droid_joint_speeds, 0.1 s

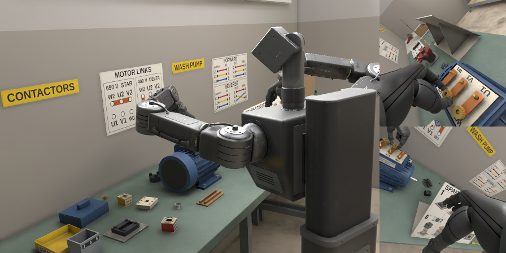R joints 170 74 -133 135 -84 81 -124, 382 -266 302, 0 0 -100, 100 0 0, 81, tips 13 -10 103, 18 89 104, 3 90 105, -11 90 102, -24 88 86. L joints 101 23 -94 70 119 -62 -34, 595 20 201, 0 2 -100, -25 97 1, 5, tips 14 -27 104, 14 -52 106, 5 -37 54, -8 -34 48, -18 -35 44. Torso joints 642. Base. Camera -687 822 599, 82 -52 -23, -55 -84 -7

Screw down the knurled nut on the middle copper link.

[-0.01, 0.02, -0.01, 0.04, -0.03, -0.01, 0.02, 0.00, 0.000, 0.000, 0.000, 0.000, 0.000, 0.000, 0.000, 0.000, 0.000, 0.000, 0.000, 0.000, 0.000, 0.000, 0.000, 0.00, -0.23, -0.09, -0.45, 0.29, -0.35, -0.65, 1.00, 0.000, 0.000, 0.000, 0.000, 0.000, 0.000, 0.000, 0.000, 0.000, 0.000, 0.000, 0.000, 0.000, 0.000, 0.000, 0.013, 0.000, 0.000, 0.00]
